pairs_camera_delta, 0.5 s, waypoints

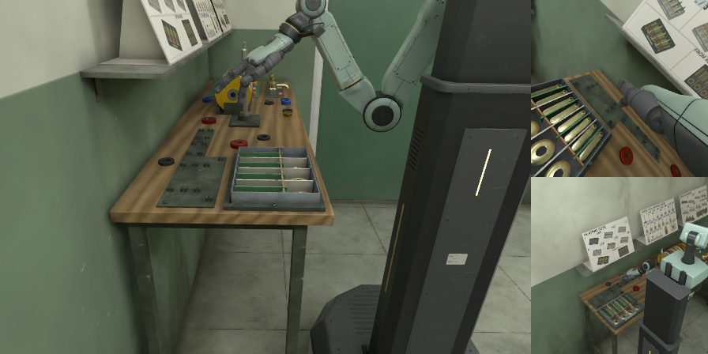R -2 -218 974, -2 90 43, -96 10 -25, 12, tips 69 124 88, 34 126 148, 6 184 122, -23 174 117. Base. Camera 407, 2 -90 -43

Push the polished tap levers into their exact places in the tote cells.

done
